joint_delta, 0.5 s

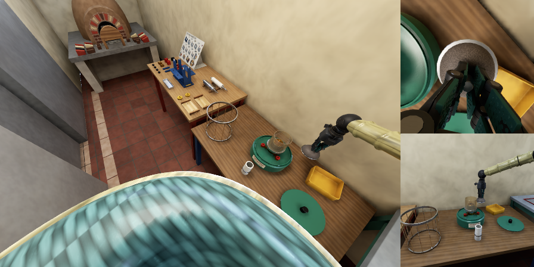R joints 90 29 65 68 -80 -67 28, 915 -207 901, -1 0 -100, 16 -99 0, 11. Torso joints 779. Base. Camera 107 48 1620, 45 40 -80, 66 -75 0

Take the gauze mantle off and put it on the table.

R419466494426481559477489 T501
